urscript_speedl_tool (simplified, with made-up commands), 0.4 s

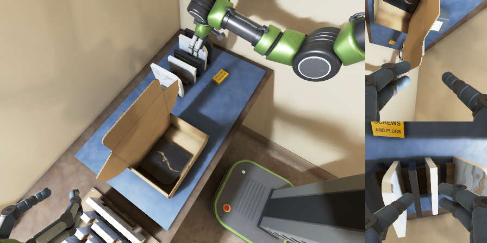R 41 591 593, -20 98 -2, -54 -12 -83, 34, tips 0 -26 145, 12 25 147, -12 25 147. L -251 375 12, 12 63 77, -99 -1 16, 43, tips 0 31 145, 12 -30 147, -12 -30 147. Base. Camera 795, -4 91 41, 100 4 0

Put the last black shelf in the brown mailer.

right: speedl(in_tool([-0.131, -0.201, 0.008, 0.03, -0.02, 0.01]), a=5)
right: rq_move(187)
right: set_thumb([0.000, 0.000, 0.000])
right: set_index([0.000, 0.000, 0.000])
right: set_middle([0.000, 0.000, 0.000])
left: speedl(in_tool([-0.001, 0.000, 0.001, 0.00, 0.00, 0.00]), a=5)
left: rq_move(166)
left: set_thumb([0.000, 0.000, 0.000])
left: set_index([0.000, 0.000, 0.000])
left: set_middle([0.000, 0.000, 0.000])
set_base([0.000, 0.000, 0.000])
